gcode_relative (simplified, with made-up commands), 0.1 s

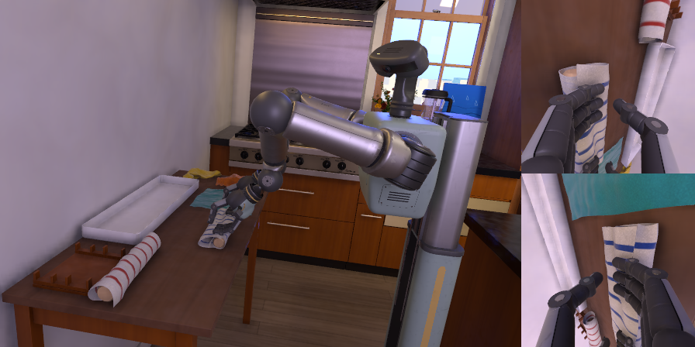R 569 -99 61, 68 -1 -74, -74 0 -68, 14, tips 0 -17 145, 23 15 146, 0 15 147, -23 14 146. L 570 71 62, 69 -1 -72, 72 0 69, 14, tips 0 17 145, 23 -14 147, 0 -15 147, -23 -15 146. Base. Camera 315 1155 545, 11 -96 -27, -99 -14 8

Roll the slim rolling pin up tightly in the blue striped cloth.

T1 G91 G1 X-3.6 Y-0.1 Z0.1 A-0.1 B0.3 C0.0 S18.7
T2 G91 G1 X-3.8 Y-0.2 Z0.0 A-0.1 B0.2 C0.0 S18.8
